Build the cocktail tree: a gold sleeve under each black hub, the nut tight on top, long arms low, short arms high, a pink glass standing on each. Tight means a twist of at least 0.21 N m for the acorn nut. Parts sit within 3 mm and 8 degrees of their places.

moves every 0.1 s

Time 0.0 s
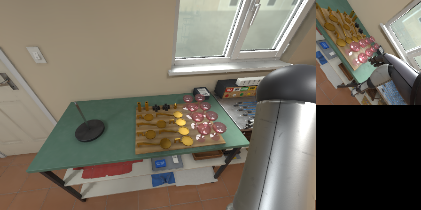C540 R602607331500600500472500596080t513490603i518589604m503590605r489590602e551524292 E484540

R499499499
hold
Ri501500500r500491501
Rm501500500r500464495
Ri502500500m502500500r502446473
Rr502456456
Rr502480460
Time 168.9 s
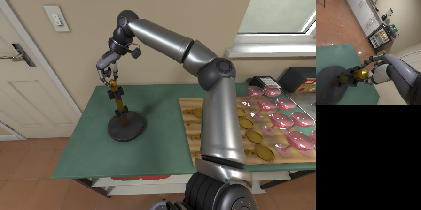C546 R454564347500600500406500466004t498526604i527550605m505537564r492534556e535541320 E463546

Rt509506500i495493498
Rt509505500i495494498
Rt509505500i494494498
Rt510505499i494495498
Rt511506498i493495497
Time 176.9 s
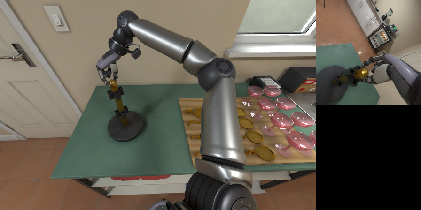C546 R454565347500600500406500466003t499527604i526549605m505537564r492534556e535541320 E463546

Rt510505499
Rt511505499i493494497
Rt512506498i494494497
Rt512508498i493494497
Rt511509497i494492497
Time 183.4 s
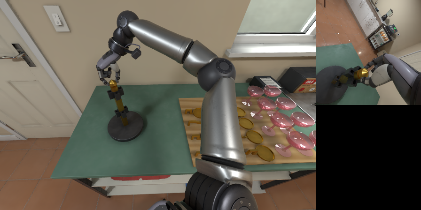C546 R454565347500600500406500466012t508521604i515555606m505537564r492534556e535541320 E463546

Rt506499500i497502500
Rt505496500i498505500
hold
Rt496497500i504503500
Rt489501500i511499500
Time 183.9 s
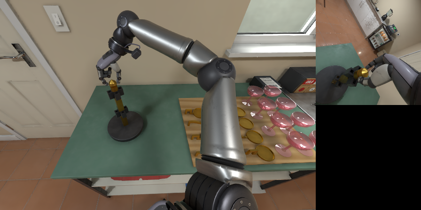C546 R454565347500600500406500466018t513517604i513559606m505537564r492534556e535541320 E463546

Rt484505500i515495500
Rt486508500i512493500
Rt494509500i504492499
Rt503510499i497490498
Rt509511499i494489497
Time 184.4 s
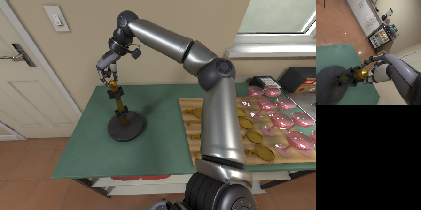C546 R454565347500600500406500466005t497526605i527550605m505537564r492534556e535541320 E463546

Rt510506500i495492498
hold
Rt509505500i495494498
Rt510505499i494495497
Rt512505498i493495497
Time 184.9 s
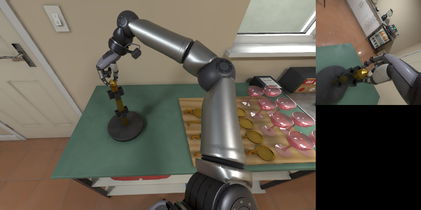C546 R454565347500600500406500466005t499526604i524550605m505537564r492534556e535541320 E463546

Rt513506498i493495497
Rt514506498i493494497
Rt513508498i494493498
Rt512509498
Rt508509498
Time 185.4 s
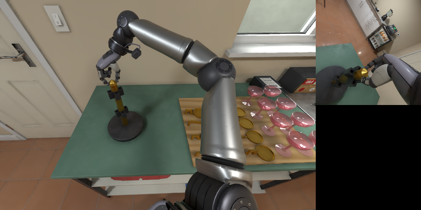C546 R454565347500600500406500466012t507522604i514555605m505537564r492534556e535541320 E463546

Rt507504499i499496499
Rt507497500i499503500
Rt507495501i498505500
R500500499
Rt501497500i500503500
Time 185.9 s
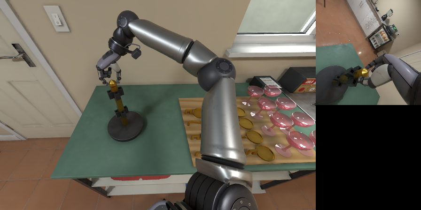C546 R454565347500600500406500466018t514517604i512559605m505537564r492534556e535541320 E463546

Rt499499500
hold
Rt500501500
Rt500501500m500500499r500500499
Ri500501500
hold
Rt499498500i500504500m500499501
Rt499491501i501510501m499500512
Rt500484502i504521501m498514532
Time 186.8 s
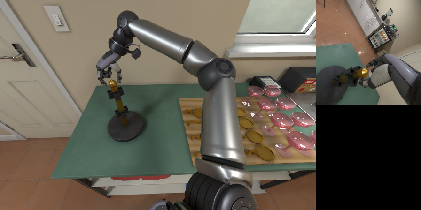C546 R454565347500600500406500466027t512512605i513568606m505536570r492534556e535541320 E463546

Rt500478499i505521499m499542539
Rt501482498i505517498m501547529
Rt500488497i504509498m500537513
Rm501518500
Rt500497499m501510499
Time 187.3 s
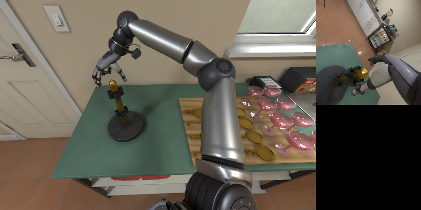C546 R454565347500600500406500466080t513491603i519589604m505585605r492534556e535541320 E463546

Rm501506500
R500501499t500511501i500494501m500491500
R500507499t500517501i500488501m500488500
R500512499i500488500m500488500
R500514499t500512500m500488500
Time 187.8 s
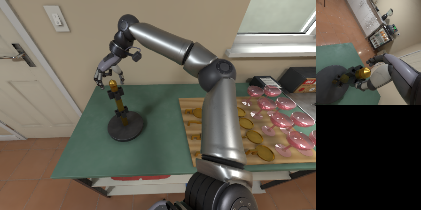C546 R454568347500600500406500466058t513505604i519576606m505576605r492534556e536541320 E463546

R500512499i500492499m500489500
Rt500505500i500499500m500499500
Rt500510499i500497500m500499499r500500499
Rt500502500i500495500m500498500r500499500
Rt500502500i500497500r500500499
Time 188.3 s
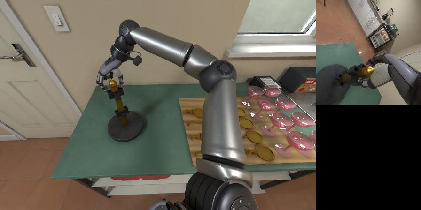C546 R454570348500600500406500466042t513515604i519569605m505569605r492534555e536543321 E463546

Rt500497500m500499500r500500501
Rt500503500i500495500m500495500
hold
hold
Rt500503500i500495500m500495500
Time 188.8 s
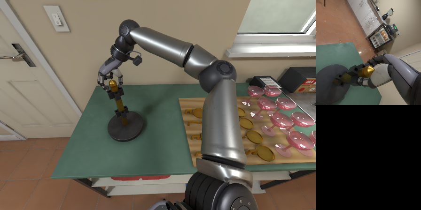C546 R454570347500600500406500466034t513517604i519564605m505563605r492534556e536543321 E463546

Rt500503500i500495500m500495500
Rt500503500i500495500m500495500
Rt500503500i500495500m500495500
Rt500503500i500495500m500495500
Rt500503500i500495500m500495500
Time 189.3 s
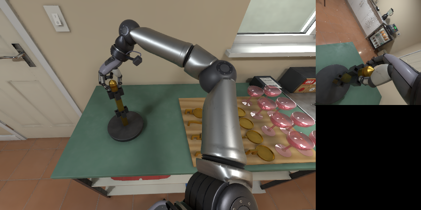C546 R454570347500600500406500466023t513520604i520556606m505556606r492534556e537542321 E463546

Rt500501500i500495500m500501500
Rt500508498i500496499m500496498r500500499
Rt502521494i499491497m500490496r500500497
Rt502525491i498488496m500487495
Rt502521493i499490496m500490496
Rt502522493i499488496m499489496r500500498
Rt502521493r500500498
Rr500500498
hold
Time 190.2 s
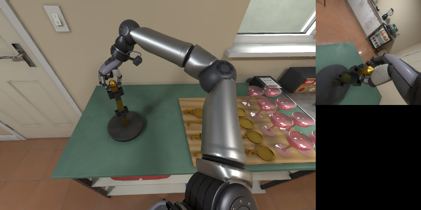C546 R454570347500600500406500466019t513523604i521554605m504555605r492534551e536543321 E463546

Rr500500498
hold
R499499499500502500500
R499499499500508500500r500501498
R499499499500513500500
R499499499500516500500t504525491i497488496m501488495
R499499499500517500500t505528489i497486495m500487494r500501499
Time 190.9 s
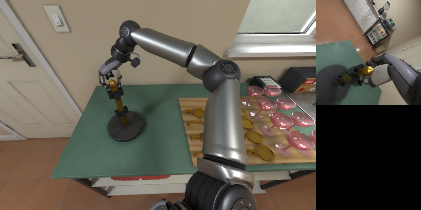C546 R454570347500600500402500478019t511523604i521554605m505554605r492535548e539542320 E463546

R499499498500517500500t506530487i496485494m500485493
R500499498500517500500t507528489i497486495m499487494
R500499499500517500500t509530487i497485495m500485494
R500499499500517500500e508497496
R499499499500517500500m500485493
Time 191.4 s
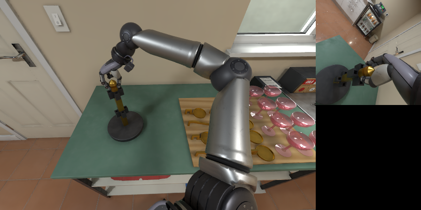C546 R454570347500600500400500504018t508523604i521553605m506555605r492536547e543539318 E463546

R499499499500517500500t511530487i497485494
R499499498500518500500
R499499498500518500500
R500499498500517500500t513531486m498484492
R500499498500517500500
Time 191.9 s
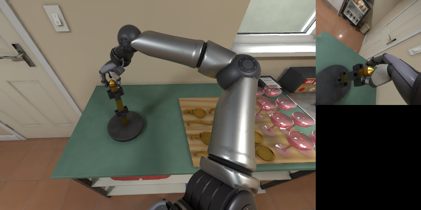C546 R454570347500600500405500530018t507523604i521553605m507555605r492536547e545536315 E463546

R500499498500517499500t515531486
R500499498500518499500e500492495
R500499498500518499500
R500499498500518500500t516531486m497483492
R500499498501517500500
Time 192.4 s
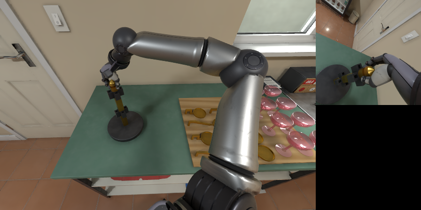C546 R454570347500600499415500553018t507523604i521553605m507555605r492536547e545532313 E463546

R500499498501516500500t518531485
R500499498500513500500
R499499499500510500500
R499499498500507499500t518531485i496484493
R499499498500506499500
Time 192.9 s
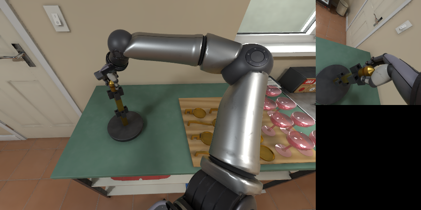C546 R454570347500600500426500567018t509524604i521553605m505555605r492536547e544529311 E463546

R499499498500507499500
R499499498500507500500
R499499498500507500500
R499499498500506500500
R499499498500507500500
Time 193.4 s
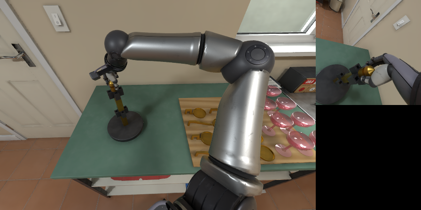C546 R454570347500600500432500573018t509524604i520554605m505555605r492536547e542527310 E463546

R499499498500507500500
R499499498500507500500
R499499498500507500500
R499499498500507499500
R499499498500498500500
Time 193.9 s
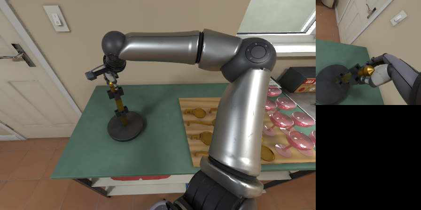C546 R454570347500600500439500579018t509524604i520554605m505555605r492536547e541525309 E463546

hold
hold
R499499498
hold
Rt514526489i498485495m500486494r500501499
Rt512517496i499497501m500492497r500498503
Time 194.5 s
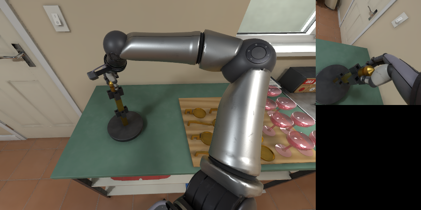C546 R454570347499600499435500576018t509523604i520554605m505554605r492536547e542526309 E463546

Rt509496502i500515503m499506501r500495521
Rt504477502i500527501m499524501r498514548
Rt500469499i501529498m499531500r496545552
Rt498474498i498519497m499524500r497558533
Rt499484497i497511497m499514499r500543509
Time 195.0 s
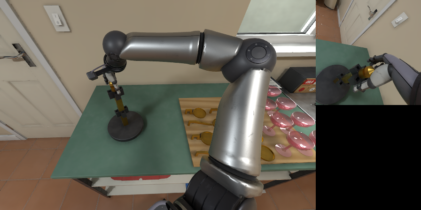C546 R454570347500600499436500577078t512495605i519585605m504584606r489578604e542526309 E463546

Rm500507499
Ri499503499m500504499r501507498
hold
R499498499t500502501i500495501m500497500r500498499
R500489499t500511501i500485501m500488500r500489500
R500477499i500485501m500488500r500488500
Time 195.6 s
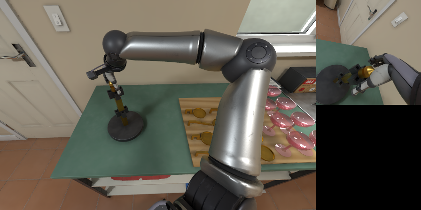C546 R454569347500600499436500577079t513492604i517583605m504585605r490585602e542526309 E463546

R500469499t500511501i500488500m500488500r500488500
R502467499t500506500i500489500m500488500r500488500
R512474500499500502500t500503499i500489500m500488500r500488500
R524483501497499504500t500503498i500488500m500488500r500488500e525510500
R541498501494499507500t500508499i500495500m500488500r500488500e544525503
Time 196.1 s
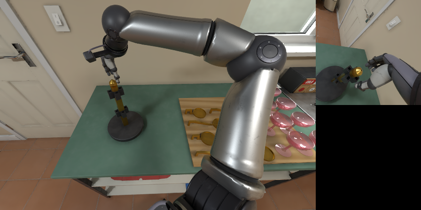C546 R458558348497600498436500577047t513504605i517563606m504566605r490566602e545525307 E463546

R553511500492498509500t500511500i500494500m500495500r500495500e557543505
R557524497491498510500t500512500m500495500r500496500e560560506
R553531495491498510500t500511500e555569503
R540530493493498508500t500506499i500495499m500496499e540559499
R527524493495499505500t500501500i501500500m500499500
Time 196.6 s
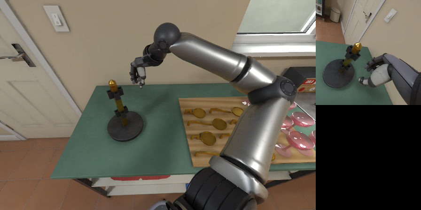C546 R479567346483598486434499575025t513519604i517556605m504557605r490558602e568549309 E463546

R514514495497499503500t500504499i500498499m500499499
Rt501514497i500494498m500497499
Rt500502500i499500500m499500500
Rt500506499i500498500m500499500
Rt499494502i500505502m500502501
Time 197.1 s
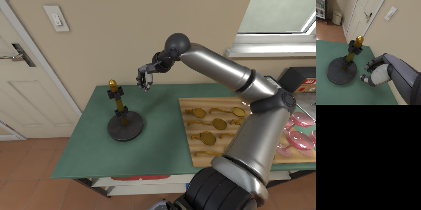C546 R483571345480597483433500574015t513526603i517553605m503555605r490558602e572555308 E463546

Ri500504501
hold
Ri500501500
R499499500
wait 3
B501501498
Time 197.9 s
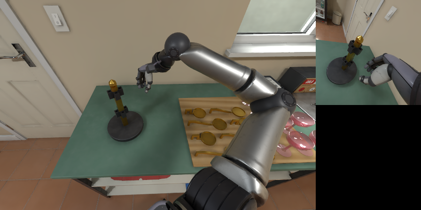C546 R483570346481597483433500574023t512522605i517557606m503557605r490558602e572555308 E463546

R499500499 B502504489
B505508476
B508512463
B511515451
B514519441
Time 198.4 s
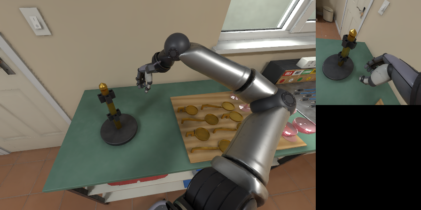C546 R483571346481597483433500574023t512522605i517557606m503557605r490558602e571555309 E463546

B516521433
B517523427
B517523425
B518523425
B517523427
